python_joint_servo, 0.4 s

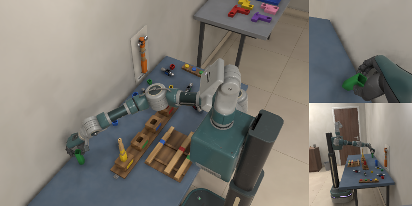R joints 78 -10 -96 46 -115 45 -148, 654 237 85, 1 0 -100, 83 56 1, 25, tips 15 28 124, 23 68 125, 6 68 125, -10 40 66, -21 39 59. Torso joints 617. Base. Camera -130 646 1304, 39 -54 -74, -83 -55 -4
arm.servo_j([1.361, -0.175, -1.684, 0.797, -2.012, 0.785, -2.579])
arm.gripper.move(0.025)
arm.move_thumb(0.015, 0.028, 0.124)
arm.move_index(0.023, 0.068, 0.125)
arm.move_middle(0.006, 0.068, 0.125)
arm.move_ring(-0.010, 0.040, 0.066)
arm.move_little(-0.021, 0.039, 0.059)
torso.move(0.617)
base.move(0.000, 0.000, 0.000)

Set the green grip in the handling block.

arm.gripper.move(0.007)
arm.move_thumb(0.017, 0.048, 0.118)
arm.move_index(0.022, 0.058, 0.123)
arm.move_middle(0.006, 0.058, 0.122)
arm.move_ring(-0.010, 0.040, 0.063)
arm.move_little(-0.021, 0.039, 0.056)
